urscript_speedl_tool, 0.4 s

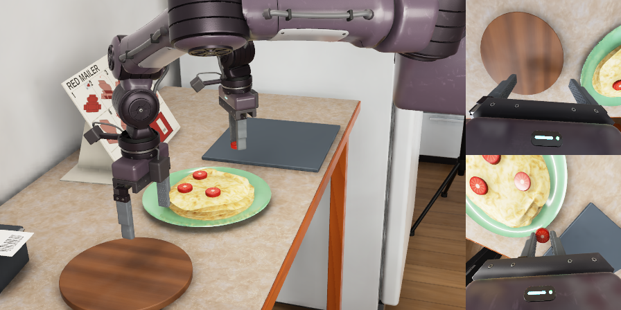R -6 554 1326, 0 100 0, -35 0 94, 28. L -169 547 985, 0 100 0, 41 0 91, 110. Base. Camera 644, -1 41 91, 100 3 0

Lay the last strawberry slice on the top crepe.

speedl(in_tool([0.116, -0.154, 0.034, 0.00, 0.00, 0.00]), a=5) # right
rq_move(193) # right
speedl(in_tool([0.000, -0.001, 0.000, 0.00, 0.00, 0.00]), a=5) # left
rq_move(1) # left
set_base([0.000, 0.000, 0.000])
